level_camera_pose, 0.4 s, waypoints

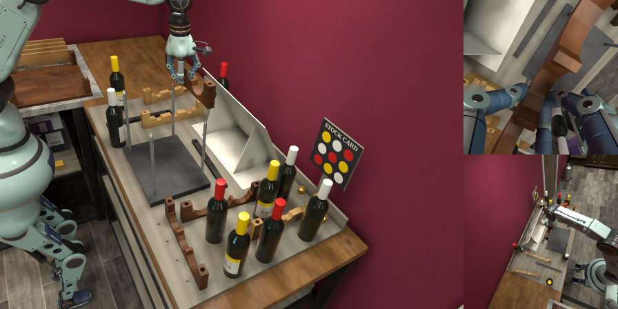R -102 527 964, 5 100 -1, -83 4 -56, 12, tips 0 -24 146, 6 7 143, -4 7 143. Base. Camera 868, 7 65 76, 99 -11 0
R475632491505600499417504444012t500500500i500500500m500500500 B500500500

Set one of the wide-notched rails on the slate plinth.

R475635486505600498414503449026t500533480i472479471m528478470
